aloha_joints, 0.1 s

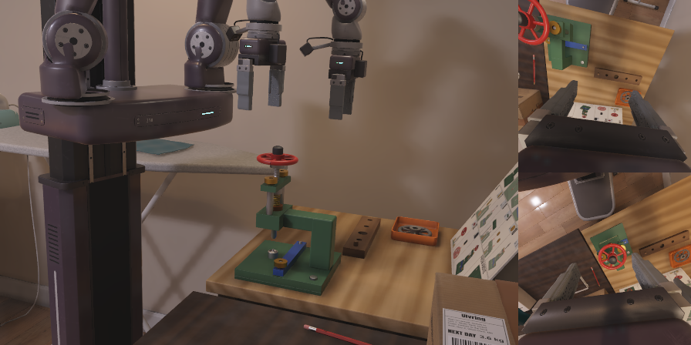R joints -48 12 13 110 0 45 48, 292 69 351, 0 -1 -100, -1 100 -1, 94. L joints 15 6 23 112 0 39 0, 370 274 324, -1 0 -100, -26 97 0, 94. Torso joints 794. Base. Camera 906 -805 469, -56 80 -24, 81 58 4
[0.265, 0.105, 0.407, 1.951, -0.002, 0.686, -0.004, 1.00, -0.839, 0.210, 0.225, 1.921, -0.001, 0.791, 0.834, 1.00, 0.794, 0.000, 0.000, 0.000]

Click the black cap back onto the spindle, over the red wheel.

done
